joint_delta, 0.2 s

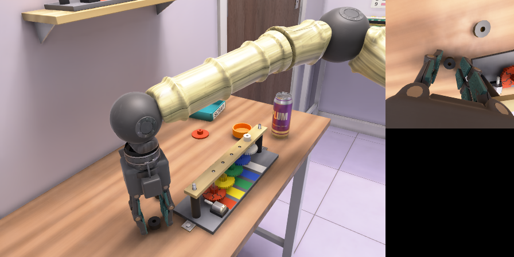R joints 112 4 77 87 -67 -81 -80, 685 236 33, 0 0 -100, -36 -93 0, 42. Torso joints 399. Camera 294 456 488, 65 -57 -50, -69 -72 -6

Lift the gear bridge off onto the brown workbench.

R519506517493518475507500
